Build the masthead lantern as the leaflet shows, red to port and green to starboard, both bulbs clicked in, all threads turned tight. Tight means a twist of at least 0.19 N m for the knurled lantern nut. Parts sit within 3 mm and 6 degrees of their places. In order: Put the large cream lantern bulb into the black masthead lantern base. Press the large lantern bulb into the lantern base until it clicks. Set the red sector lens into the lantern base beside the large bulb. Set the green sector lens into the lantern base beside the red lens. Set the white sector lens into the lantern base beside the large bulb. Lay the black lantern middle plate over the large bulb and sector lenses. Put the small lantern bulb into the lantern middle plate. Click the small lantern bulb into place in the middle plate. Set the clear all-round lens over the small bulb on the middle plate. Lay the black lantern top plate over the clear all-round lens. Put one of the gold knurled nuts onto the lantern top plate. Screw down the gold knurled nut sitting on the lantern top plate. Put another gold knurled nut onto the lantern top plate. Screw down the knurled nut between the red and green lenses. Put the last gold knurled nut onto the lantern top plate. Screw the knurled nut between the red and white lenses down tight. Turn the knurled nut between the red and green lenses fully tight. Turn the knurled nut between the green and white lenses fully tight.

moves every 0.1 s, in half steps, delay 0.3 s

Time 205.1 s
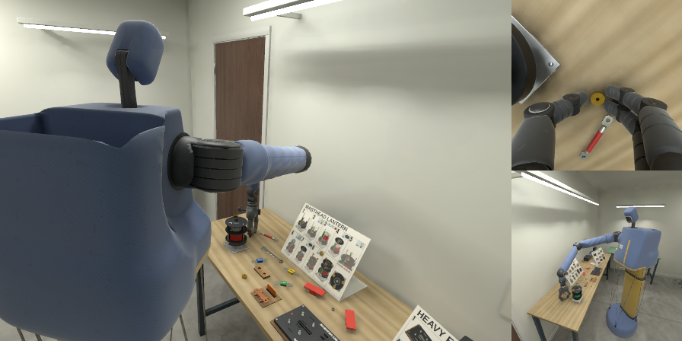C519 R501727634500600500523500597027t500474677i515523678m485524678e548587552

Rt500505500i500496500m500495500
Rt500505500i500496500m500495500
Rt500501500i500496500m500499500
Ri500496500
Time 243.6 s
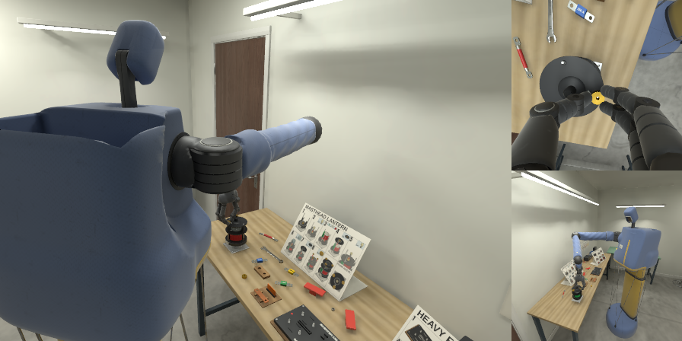C519 R470688597500600500414500449013t500481677i515516678m485516678e557558549

R495498495500600500500
R495500495500600500500e507532495
R495498497500602502500
R495498497500602502500
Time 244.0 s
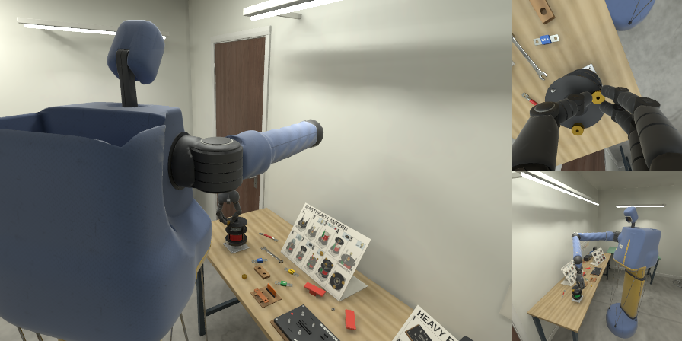C519 R470688597500600500401500515013t500481676i515516678m485516678e557561549

R495498497500602502500e509528492
R495498497500602500500
R495498497500600500500
R495498497502596500500e503526495
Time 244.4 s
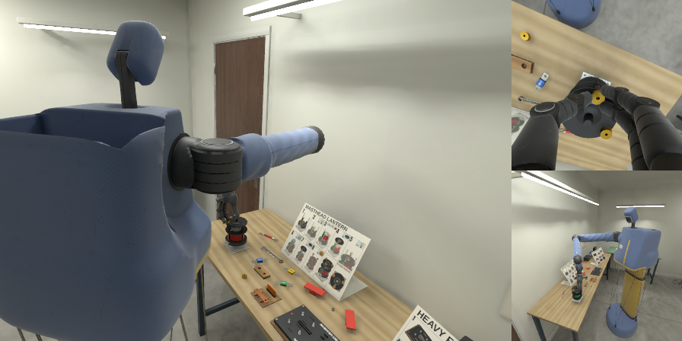C519 R470688596500600500436500577013t500481676i515516678m485516678e559567547

R495500497502566500500
R496498499
hold
hold
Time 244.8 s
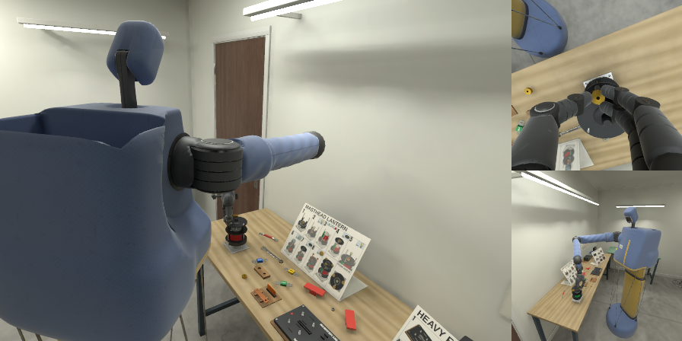C519 R470688596501600500500500600013t500481676i515516678m485516678e559571547

R498498498500500500500t500507497i500495498m500496498
Rt500503499i500498499m500498499
Rt500499500i500501500m500501500
Rt500498500i500502500m500502500
Rt500497500i500503500m500503500
Rt500496500i500504500m500504500
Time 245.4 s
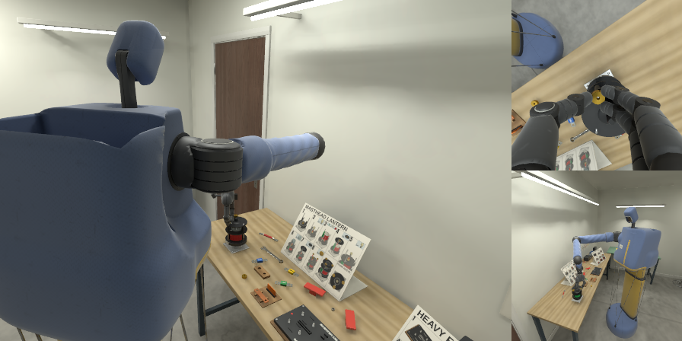C519 R470688596500600500505500600016t500480677i515518678m485518678e559571547

Rt500495500i500506500m500506500
Rt500497500m500506501
Rt500499500i500503500m500506501
Rm500506501
Rt500499500m500507501
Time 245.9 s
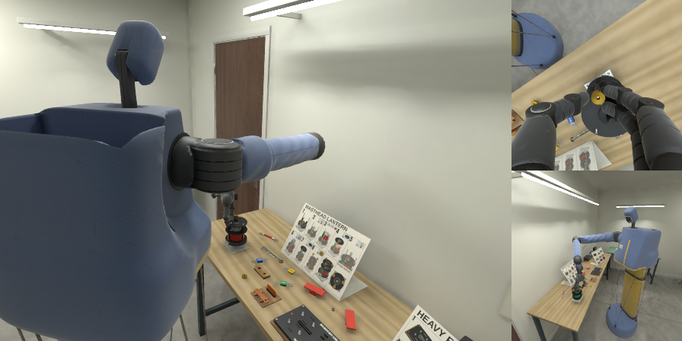C519 R470688596500600500506500600025t500475677i515523678m485521677e559571547

R498496498e502490500
R498494498m500506502e500478502
R496486499e497470505
R495478497m500498500e497464505
R496466499m500496499
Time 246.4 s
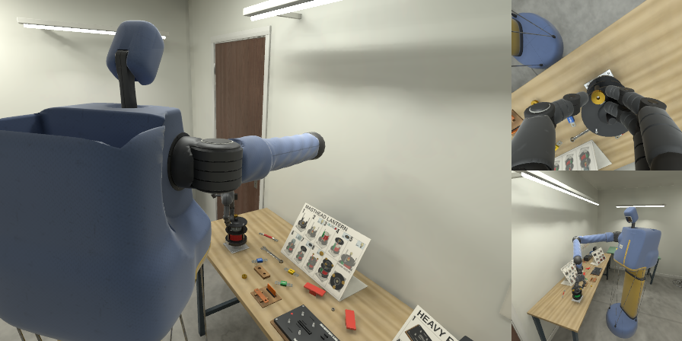C519 R470688596500600501506499600029t500474677i515524678m485527678e559568547

R498464498
R498466498e498446502
R498474498e491448506
R496482501
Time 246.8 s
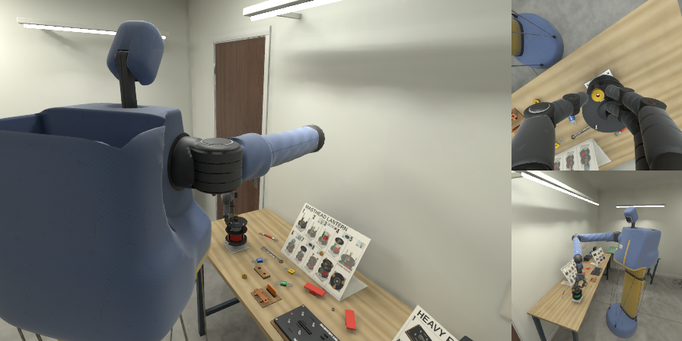C519 R470683596501600501506499600029t500474677i515524678m485526678e559562548

hold
hold
hold
R501494486
